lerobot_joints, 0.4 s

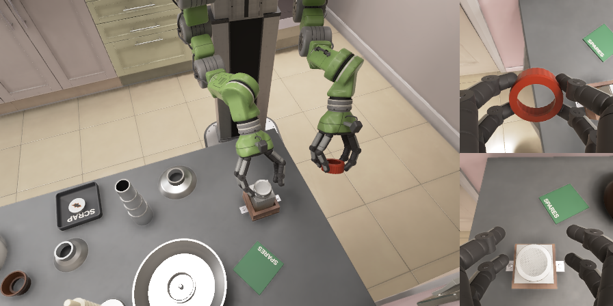R joints -10 -18 69 74 30 -97 120, 618 -106 146, 67 12 -73, 17 -99 0, 68, tips 18 -42 147, 18 42 147, -18 42 147, -18 -42 147. L joints -12 -25 95 50 30 -98 131, 605 89 166, 59 -12 -79, -5 -99 12, 39, tips 19 27 146, 18 -28 145, -18 -28 145, -18 28 145. Torso joints 620. Base. Camera 964 -254 828, -56 9 -82, 19 98 -2
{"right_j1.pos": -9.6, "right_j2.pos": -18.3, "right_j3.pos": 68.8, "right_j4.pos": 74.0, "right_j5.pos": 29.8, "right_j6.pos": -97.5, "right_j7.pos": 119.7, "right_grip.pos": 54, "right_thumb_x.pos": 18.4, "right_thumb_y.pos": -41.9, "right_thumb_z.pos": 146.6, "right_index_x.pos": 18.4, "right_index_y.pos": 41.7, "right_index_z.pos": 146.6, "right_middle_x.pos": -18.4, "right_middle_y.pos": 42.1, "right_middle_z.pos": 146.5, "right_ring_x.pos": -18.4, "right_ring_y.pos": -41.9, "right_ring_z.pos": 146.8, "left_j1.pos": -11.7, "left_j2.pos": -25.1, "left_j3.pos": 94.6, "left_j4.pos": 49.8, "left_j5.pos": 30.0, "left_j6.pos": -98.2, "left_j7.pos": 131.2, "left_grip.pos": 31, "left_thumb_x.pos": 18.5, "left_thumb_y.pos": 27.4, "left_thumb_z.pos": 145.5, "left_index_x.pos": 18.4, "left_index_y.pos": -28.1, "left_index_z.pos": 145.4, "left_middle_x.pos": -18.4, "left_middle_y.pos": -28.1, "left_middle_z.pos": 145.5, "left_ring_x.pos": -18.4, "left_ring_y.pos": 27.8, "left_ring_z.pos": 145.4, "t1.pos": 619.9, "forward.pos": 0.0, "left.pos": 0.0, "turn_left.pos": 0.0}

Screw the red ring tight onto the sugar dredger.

{"right_j1.pos": -2.4, "right_j2.pos": -20.6, "right_j3.pos": 71.9, "right_j4.pos": 77.5, "right_j5.pos": 32.1, "right_j6.pos": -103.3, "right_j7.pos": 122.7, "right_grip.pos": 54, "right_thumb_x.pos": 18.4, "right_thumb_y.pos": -42.6, "right_thumb_z.pos": 146.6, "right_index_x.pos": 18.4, "right_index_y.pos": 41.7, "right_index_z.pos": 146.5, "right_middle_x.pos": -18.4, "right_middle_y.pos": 42.2, "right_middle_z.pos": 146.5, "right_ring_x.pos": -18.4, "right_ring_y.pos": -41.5, "right_ring_z.pos": 146.6, "left_j1.pos": -17.9, "left_j2.pos": -3.4, "left_j3.pos": 88.8, "left_j4.pos": 31.4, "left_j5.pos": 34.8, "left_j6.pos": -108.7, "left_j7.pos": 135.1, "left_grip.pos": 20, "left_thumb_x.pos": 17.2, "left_thumb_y.pos": -3.0, "left_thumb_z.pos": 133.3, "left_index_x.pos": 23.4, "left_index_y.pos": 15.9, "left_index_z.pos": 122.4, "left_middle_x.pos": -13.4, "left_middle_y.pos": 15.9, "left_middle_z.pos": 122.5, "left_ring_x.pos": -12.4, "left_ring_y.pos": -14.2, "left_ring_z.pos": 125.5, "t1.pos": 620.7, "forward.pos": 0.0, "left.pos": 0.0, "turn_left.pos": 0.0}
